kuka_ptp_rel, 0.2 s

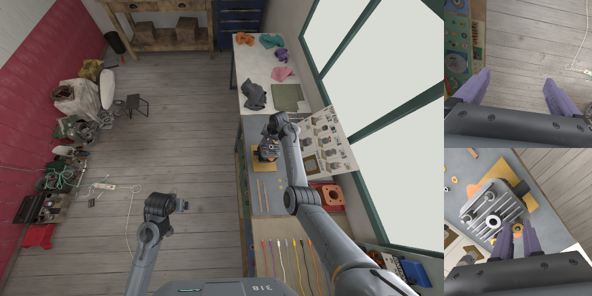R joints 33 4 5 56 -29 -89 52, 603 -272 230, 0 0 -100, 49 87 0, 20. L joints -29 7 -11 135 1 -105 12, 251 200 288, 0 0 -100, 0 100 0, 94. Torso joints 778. Base. Head -2 66. Camera 219 -2 1008, 40 -1 -92, -3 -100 0

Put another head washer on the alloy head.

R: PTP_REL {A1 0.11, A2 0.23, A3 -0.52, A4 -0.98, A5 0.37, A6 0.97, A7 -0.08}
R: GRIP(17.4)
